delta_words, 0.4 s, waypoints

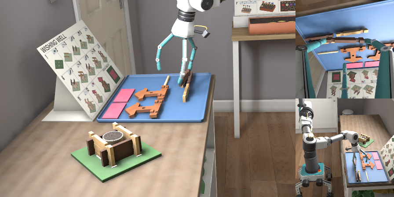R 55 497 1432, -23 97 9, -75 -12 -65, 128, tips 0 -74 199, 65 41 200, -53 30 201. Base. Camera 1383, -4 38 92, 100 10 0

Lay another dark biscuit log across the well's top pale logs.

R left 52 up 12 near 107 cw 9 close 15t500509501i490487501m500500500 B500499500
